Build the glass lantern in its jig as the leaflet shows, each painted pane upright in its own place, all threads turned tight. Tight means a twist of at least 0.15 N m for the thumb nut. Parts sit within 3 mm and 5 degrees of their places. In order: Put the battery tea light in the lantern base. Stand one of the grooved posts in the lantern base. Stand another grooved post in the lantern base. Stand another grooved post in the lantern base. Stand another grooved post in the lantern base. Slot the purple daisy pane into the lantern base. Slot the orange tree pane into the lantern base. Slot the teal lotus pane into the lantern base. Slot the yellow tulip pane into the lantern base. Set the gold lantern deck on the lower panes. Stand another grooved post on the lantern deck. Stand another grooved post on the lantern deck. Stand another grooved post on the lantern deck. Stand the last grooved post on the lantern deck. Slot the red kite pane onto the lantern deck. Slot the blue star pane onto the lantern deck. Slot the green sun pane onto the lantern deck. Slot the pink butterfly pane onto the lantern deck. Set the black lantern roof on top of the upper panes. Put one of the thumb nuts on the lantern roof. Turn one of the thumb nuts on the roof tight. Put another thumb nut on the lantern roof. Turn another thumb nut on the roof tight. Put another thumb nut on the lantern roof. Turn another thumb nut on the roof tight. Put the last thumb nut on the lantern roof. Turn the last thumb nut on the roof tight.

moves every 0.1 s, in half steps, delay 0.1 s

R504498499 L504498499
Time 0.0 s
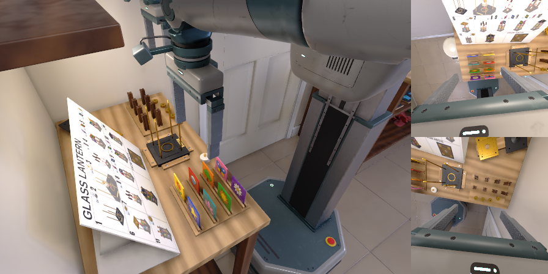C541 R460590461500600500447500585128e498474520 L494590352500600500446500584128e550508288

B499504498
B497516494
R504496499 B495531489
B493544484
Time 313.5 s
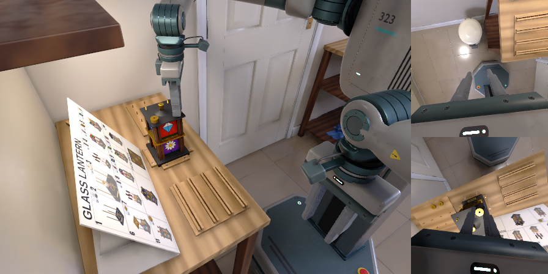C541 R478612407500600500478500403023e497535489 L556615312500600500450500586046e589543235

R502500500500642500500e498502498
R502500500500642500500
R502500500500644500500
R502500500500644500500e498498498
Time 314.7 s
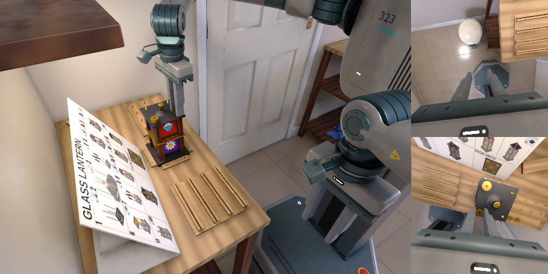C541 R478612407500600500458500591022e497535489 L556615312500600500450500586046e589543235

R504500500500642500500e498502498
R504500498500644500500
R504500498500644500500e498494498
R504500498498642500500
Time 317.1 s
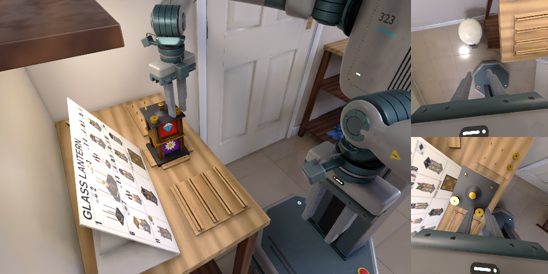C541 R478612407500600500550500586032e497535489 L556615312500600500450500586046e589543235

R502498500500358500500e498500498
R502498500500358500500
R502498500500356500500
R502498500500356500500e498500498
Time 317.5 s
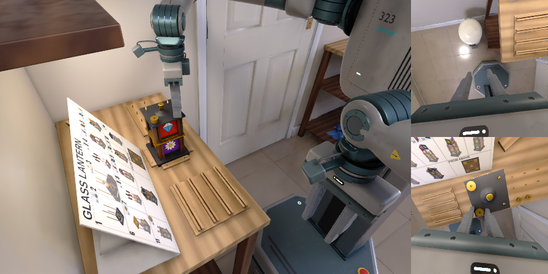C541 R478612407500600500471500596032e497535489 L556615312500600500450500586046e589543235

R502498500500356500500
R502498500500358502500
R504498500500358502500e498500496
R504498500500358502500
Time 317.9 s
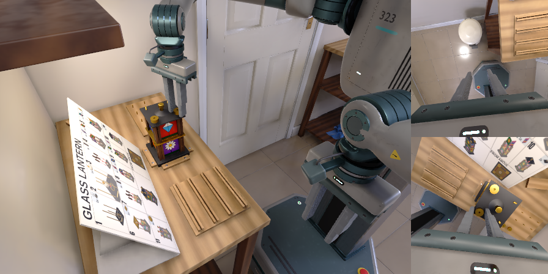C541 R478612407500600500410500543032e497535489 L556615312500600500450500586046e589543235

R502496498500358500500
R502496498500358500500e497498494
R502498498500356500500
R502498500500356502500
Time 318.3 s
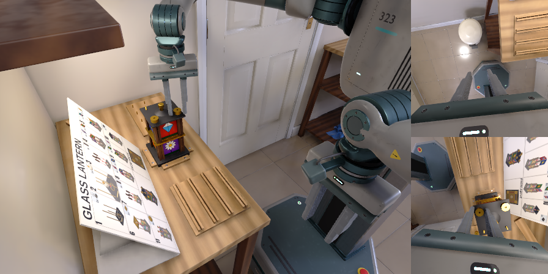C541 R478612407500600500407500463032e497535489 L556615312500600500450500586046e589543235

R502498500500358502500e498498496
R502498500500358502500
R502498500500358500500
R504498500500356500500e498496496
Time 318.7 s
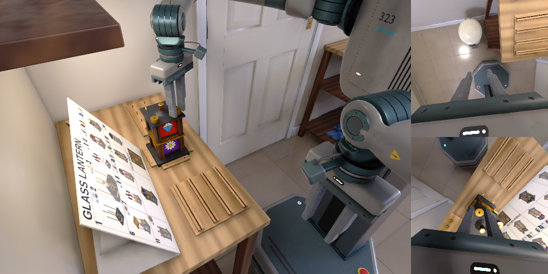C541 R478612407500600500465500406032e497535489 L556615312500600500450500586046e589543235

R504498500500358500500
R502498500500358500500
R502498498500358500500
R502498500500356500500e497498494
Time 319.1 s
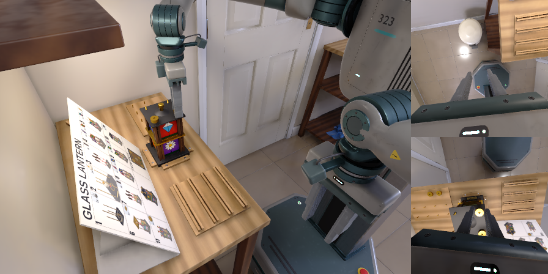C541 R478612407500600500545500411032e497535489 L556615312500600500450500586046e589543235

R502498500500364502500
R502496500500404502500
R504498500500448500500
hold
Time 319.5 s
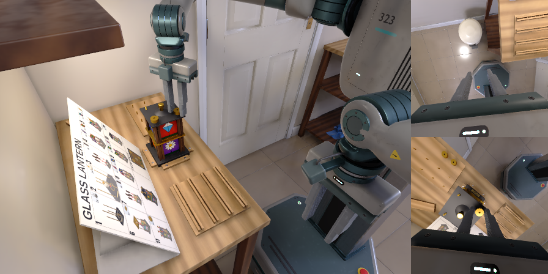C541 R478612407500600500590500457032e497535489 L556615312500600500450500586046e589543235

hold
hold
hold
R502498498500546500482
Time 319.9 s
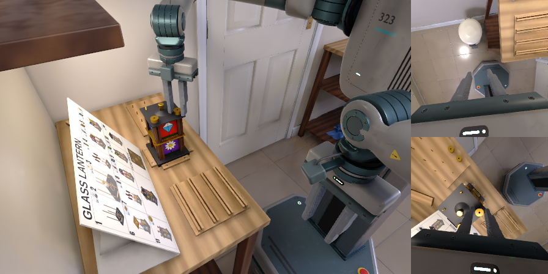C541 R478612407500600500594500465032e497535489 L556615312500600500450500586046e589543235

R502498498500592500500
R502498498500626500500e498498498
R502498498500638500500
R502498500500642500500
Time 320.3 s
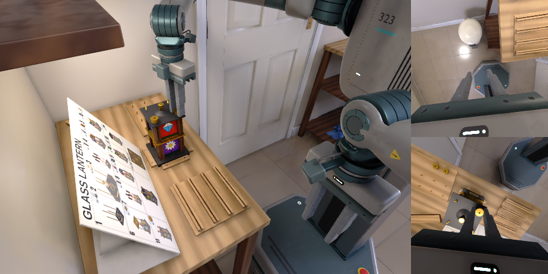C541 R478612407500600500557500418023e497535489 L556615312500600500450500586046e589543235

R502498500500644500500
R502498500500644500500e498498496
R502498500500642500500
R502498498500642500500
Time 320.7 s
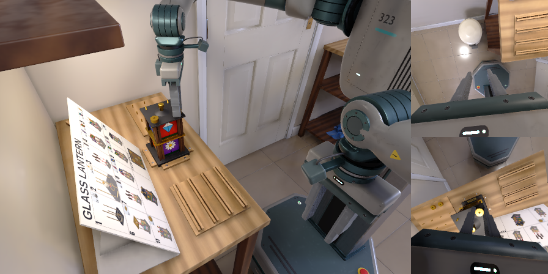C541 R478612407500600500478500402023e497535489 L556615312500600500450500586046e589543235

R502498498500642500500
R502498498500644500500e497500494
R502498498500644500500
R502498500500642500500
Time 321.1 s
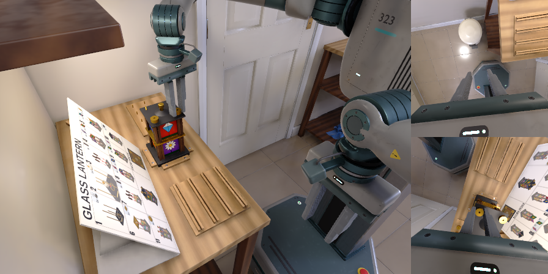C541 R478612407500600500419500442023e497535489 L556615312500600500450501586046e589543235

R504498500500642500500e497502492
R504498500500642500500
R504498500500644500500e497494492
R502498498500644498500
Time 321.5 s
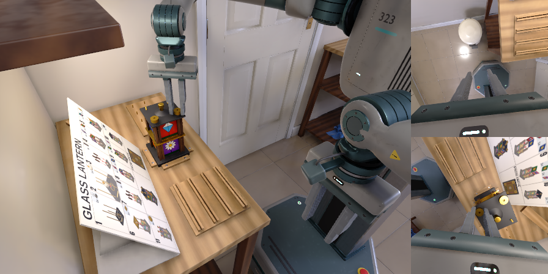C541 R478612407500600500405500530023e497535489 L556615312500600500450500586046e589543235

R502500498500642498500
R502500498500642500500
R502500498500642500500e497502494
R502500498500644500500
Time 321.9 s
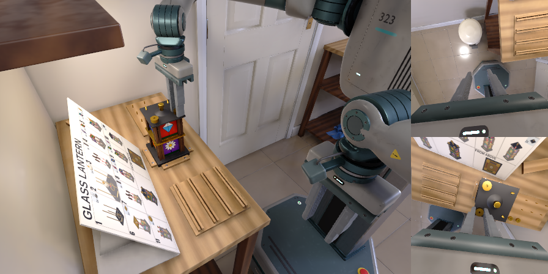C541 R478612407500600500449500586023e497535489 L556615312500600500450500586046e589543235

R502500500500644500500
R502500500500644500500e498502498
R502500500500642500500
R502500500500642500500e498494496
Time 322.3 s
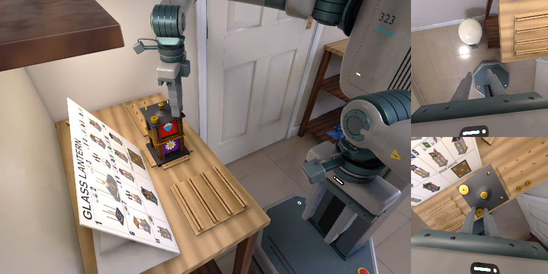C541 R478612407500600500539500592023e497535489 L556615312500600500450500586046e589543235

R502500498500642500500
R502500498500644500500
R502500498500636500500
R502500498500598500500
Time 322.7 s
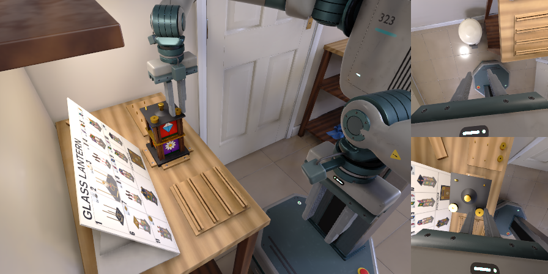C541 R478612407500600500590500544023e497535489 L556615312500600500450500586046e589543235

hold
hold
hold
hold
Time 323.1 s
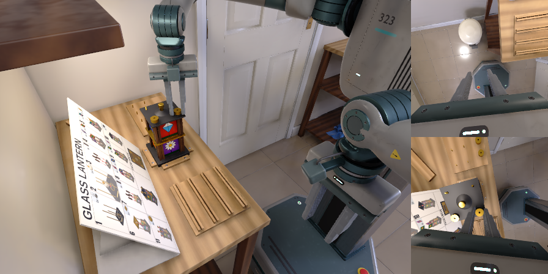C541 R478612407500600500599500512023e497535489 L556615312500600500450500586046e589543235

hold
R502498500500500500500
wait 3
R502498498500454500510
R502500498500408500509
R504500498500372500500e498498498
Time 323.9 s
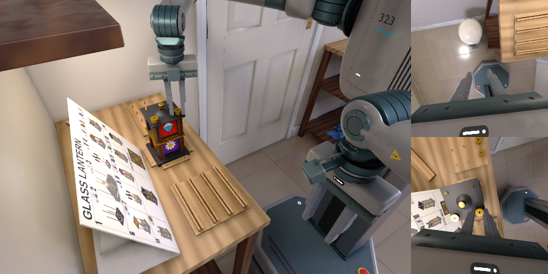C541 R478612407500600500597500524033e497536489 L556615312500600500450500586046e589543235

R504500500500360500500
R504498500500358500500
R502496500500358500500
R502496500500358500500e498500498
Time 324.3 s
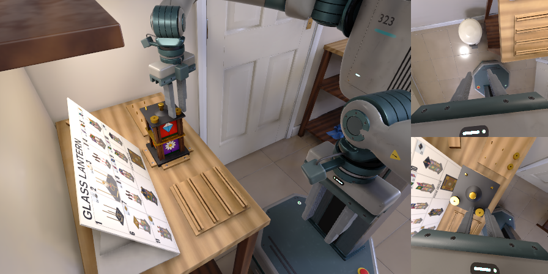C541 R478612407500600500551500586032e497536489 L556615312500600500450500586046e589543235

R502498500500358500500
R502498500500358500500
R504498500500356500500e498502498
R502498500500356500500
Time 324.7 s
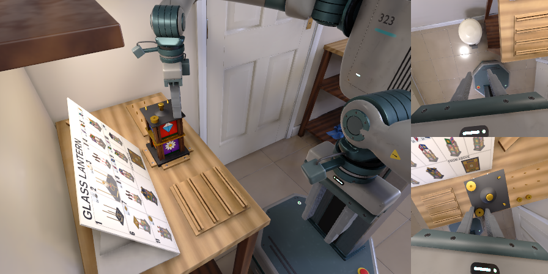C541 R478612407500600500481500598032e497536489 L556615312500600500450500586046e589543235

R502498500500358502500e498494496
R502498498500358502500
R504498498500358502500
R504498498500356500500
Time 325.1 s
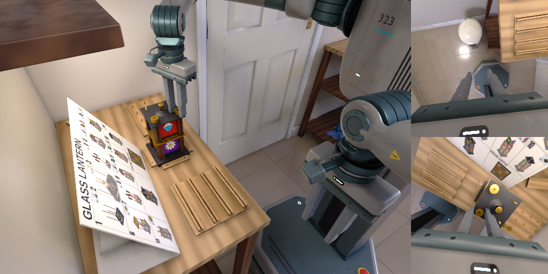C541 R478612407500600500410500543032e497536489 L556615312500600500450500586046e589543235

R502498500500358500500e498500498
R502498500500358500500
R502498500500358502500
R502498500500356502500e498498498
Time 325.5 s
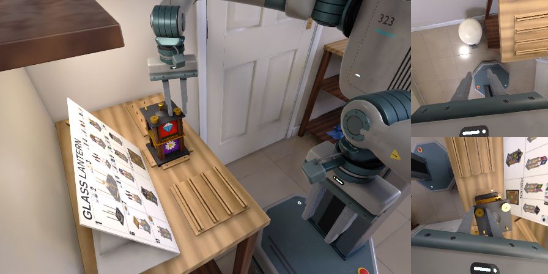C541 R478612407501600500404500472032e497536489 L556615312500600500450500586046e589543235

R502498500500356502500
R502498500500358500500
R502498500500358500500
R502498500500358500500e498498496
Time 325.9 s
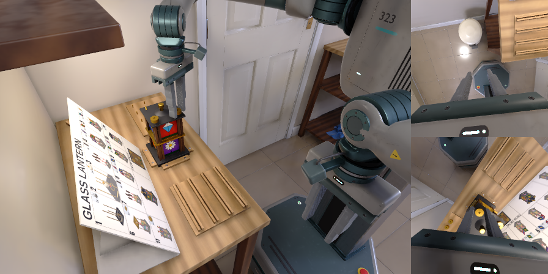C541 R478612407500600500465500406032e497536489 L556615312500600500450500586046e589543235

R502498498500358502500
R504496498500358502500
R504496498500356500500
R502496500500356500500e498496498
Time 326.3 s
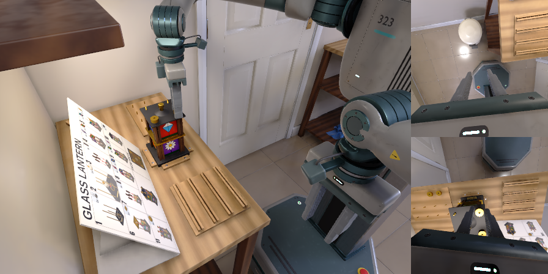C541 R478612407500600500545500411032e497536489 L556615312500600500450500586046e589543235

R502498500500364500500
R502498500500404500500
R504498500500448500500
hold
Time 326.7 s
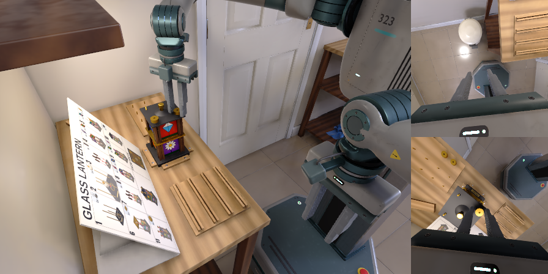C541 R478612407500600500592500461032e497536489 L556615312500600500450500586046e589543235

R502498500
hold
hold
R502498498500546500481
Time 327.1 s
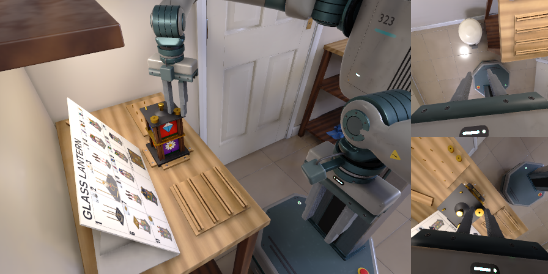C541 R478612407500600500594500465032e497536489 L556615312500600500450500586046e589543235

R502498498500592500500
R504498500500628500500e498502498
R504498500500638500500
R504498500500642500500
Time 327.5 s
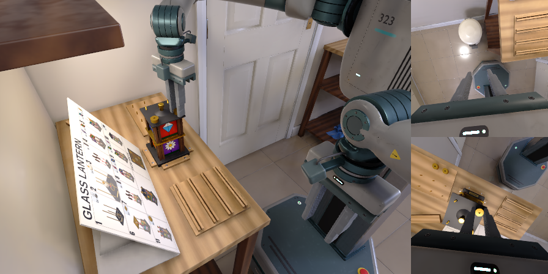C541 R478612407500600500557500418024e497536489 L556615312500600500450500586046e589543235

R504498500500642500500e498496496
R504498498500642500500
R504498498500642500500
R504498498500644500500
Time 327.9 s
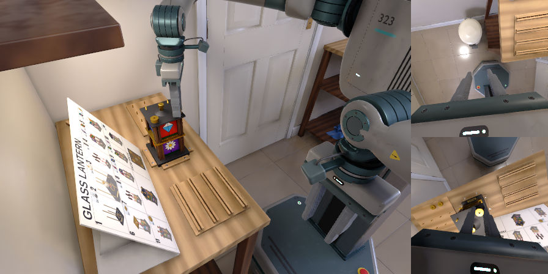C541 R478612407500600500488500401024e497536489 L556615312500600500450500586046e589543235

R504498498500644500500e497500494
R504498498500644500500
R504498498500642500500
R504498498500642500500e497500494
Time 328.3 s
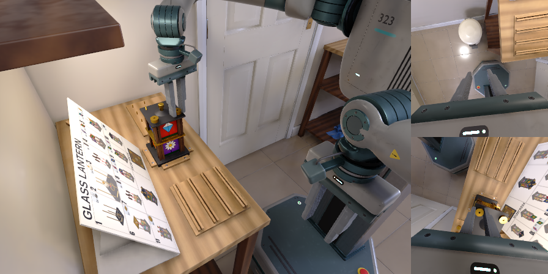C541 R478612407500600500413500451024e497536489 L556615312500600500450501586046e589543235

R502498498500642500500
R502498498500642500500
R502498498500644500500e497500494
R502498498500644500500
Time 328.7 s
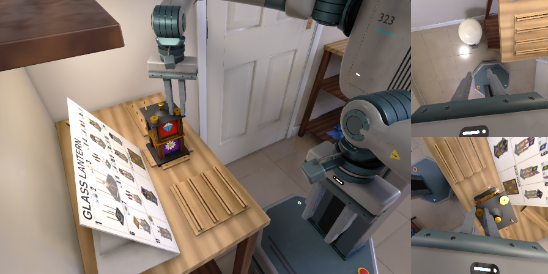C541 R478612407500600500405500531024e497536489 L556615312500600500450501586046e589543235

R502500498500644500500
R502500498500642500500e498496498
R502500498498642500500
R502500498498642500500
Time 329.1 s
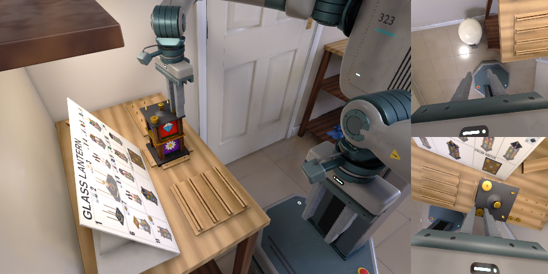C541 R478612407500600500458500591024e497536489 L556615312500600500450500586046e589543235

R502500498498644500500
R502500498498644500500e498500496
R502500498500642500500
R502500498500642500500
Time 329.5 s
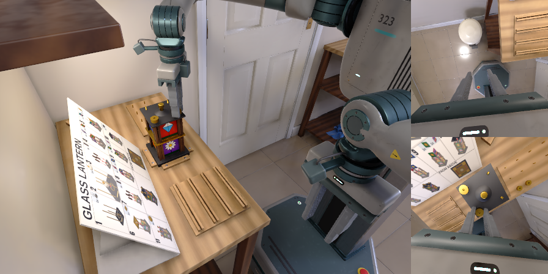C541 R478612407500600501539499592024e497536489 L556615312500600500450500586046e589543235

R502500498500642500500
R502500500500644500500e500504502
R502500500500636500500
R502500500500598500500
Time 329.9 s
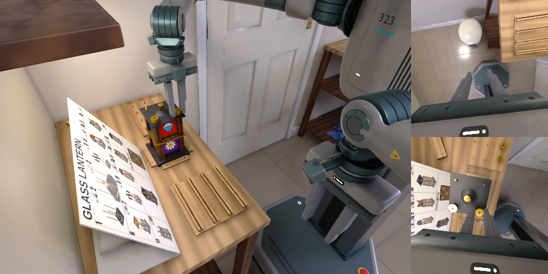C541 R478613407500600500594499534024e497536489 L556615312500600500450500586046e589543235

hold
hold
hold
hold
